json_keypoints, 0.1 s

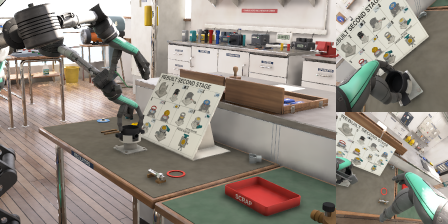R 522 -157 329, 0 0 -100, 100 0 0, 96, tips 15 -12 123, 21 106 124, 4 106 125, -13 107 122, -28 104 102. L 589 64 94, -1 -1 -100, -98 -19 1, 64, tips 16 -7 124, 24 -87 125, 6 -87 125, -10 -43 56, -22 -42 51. Base. Camera 154 -1544 545, 34 91 -23, 94 -34 1
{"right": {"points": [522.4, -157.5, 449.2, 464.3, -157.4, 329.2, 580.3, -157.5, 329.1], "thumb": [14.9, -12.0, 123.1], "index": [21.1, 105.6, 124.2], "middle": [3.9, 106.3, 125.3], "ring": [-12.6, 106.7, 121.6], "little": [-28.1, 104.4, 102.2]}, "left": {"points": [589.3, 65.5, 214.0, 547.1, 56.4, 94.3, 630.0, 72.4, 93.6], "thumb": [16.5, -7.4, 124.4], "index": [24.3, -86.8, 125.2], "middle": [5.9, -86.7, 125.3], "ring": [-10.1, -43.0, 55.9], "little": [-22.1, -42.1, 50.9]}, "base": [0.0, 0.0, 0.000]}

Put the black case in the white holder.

{"right": {"points": [522.2, -157.3, 449.2, 464.1, -157.3, 329.2, 580.1, -157.3, 329.2]}, "left": {"points": [589.1, 65.1, 207.7, 554.6, 57.5, 87.9, 622.7, 70.6, 87.5], "thumb": [16.5, -37.4, 120.4], "index": [22.9, -70.8, 124.1], "middle": [6.0, -71.8, 122.9], "ring": [-10.2, -43.3, 55.8], "little": [-21.7, -42.1, 50.8]}, "base": [0.0, 0.1, 0.000]}
